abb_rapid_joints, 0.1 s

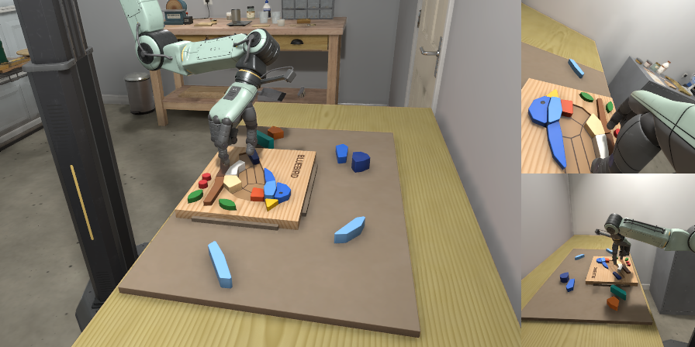R joints 35 12 90 -40 -104 96, 384 -376 93, 2 -7 -100, -75 -66 3, 38, tips 20 17 149, 20 95 150, 8 52 89, -13 49 79. Torso joints 823. Base. Camera 390 -1269 509, 5 88 -47, 100 -7 -4
MoveAbsJ [34.8,11.7,89.6,-40.0,-104.3,95.7], vmax, fine, tool0;
g_MoveTo 37.6;
Set_thumb [19.6,16.9,148.7];
Set_index [19.6,94.9,150.2];
Set_middle [8.0,52.1,89.2];
Set_ring [-13.4,48.7,79.4];
Set_torso [823.3];
Set_base [0.0,0.0,0.0];

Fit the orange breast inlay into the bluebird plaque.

MoveAbsJ [32.7,8.3,94.0,-40.0,-100.6,89.7], vmax, fine, tool0;
g_MoveTo 34.3;
Set_thumb [19.6,19.4,148.7];
Set_index [19.6,92.5,150.2];
Set_middle [8.0,53.0,88.4];
Set_ring [-13.4,48.7,79.1];
Set_base [0.1,0.0,0.0];
